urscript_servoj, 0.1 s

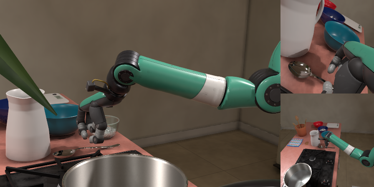R joints 30 20 84 -26 -77 56, 616 -393 27, 12 1 -99, 10 -100 0, 12, tips 24 36 133, 26 82 136, 9 54 93. Camera 1001 580 425, -48 -85 -24, -87 49 2
servoj([0.5225, 0.3543, 1.4618, -0.4615, -1.3468, 0.9852])
rq_move(229)
set_thumb([0.024, 0.036, 0.133])
set_index([0.026, 0.082, 0.136])
set_middle([0.009, 0.054, 0.093])

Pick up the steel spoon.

servoj([0.5186, 0.3605, 1.3869, -0.4733, -1.2881, 1.0252])
rq_move(230)
set_thumb([0.024, 0.037, 0.132])
set_index([0.025, 0.082, 0.136])
set_middle([0.009, 0.054, 0.094])
